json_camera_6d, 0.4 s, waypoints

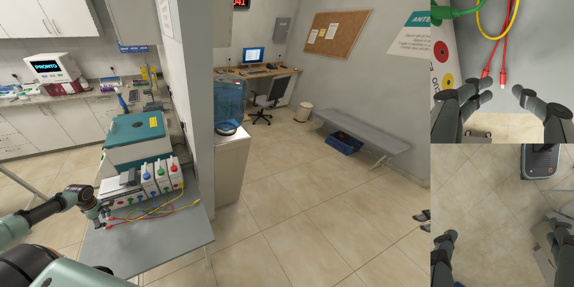R 560 194 318, 0 77 64, -97 -17 20, 126, tips 0 -75 146, 12 74 147, -12 74 147. L -552 379 717, -4 78 63, 33 61 -72, 27, tips 0 23 146, 12 -22 146, -12 -22 147. Base. Head 15 40. Camera 1655, 0 -77 -64
{"right": {"position": [0.560, 0.194, 0.318], "rotation": [-0.260, 0.619, -0.741, -0.966, -0.168, 0.198], "gripper": 0.126, "thumb": [0.000, -0.075, 0.146], "index": [0.012, 0.074, 0.147], "middle": [-0.012, 0.074, 0.147]}, "left": {"position": [-0.552, 0.379, 0.717], "rotation": [0.942, -0.179, 0.282, 0.332, 0.606, -0.723], "gripper": 0.027, "thumb": [0.000, 0.023, 0.146], "index": [0.012, -0.022, 0.146], "middle": [-0.012, -0.022, 0.147]}, "base": [0.000, 0.000, 0.000], "head": [0.263, 0.697]}

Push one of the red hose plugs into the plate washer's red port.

{"right": {"position": [0.560, 0.194, 0.318], "rotation": [-0.260, 0.618, -0.742, -0.966, -0.168, 0.198], "gripper": 0.126, "thumb": [0.000, -0.075, 0.146], "index": [0.012, 0.074, 0.147], "middle": [-0.012, 0.074, 0.147]}, "left": {"position": [-0.556, 0.387, 0.720], "rotation": [0.935, -0.192, 0.298, 0.352, 0.601, -0.718], "gripper": 0.028, "thumb": [0.000, 0.023, 0.146], "index": [0.012, -0.022, 0.146], "middle": [-0.012, -0.022, 0.147]}, "base": [0.000, 0.000, 0.000], "head": [0.262, 0.697]}
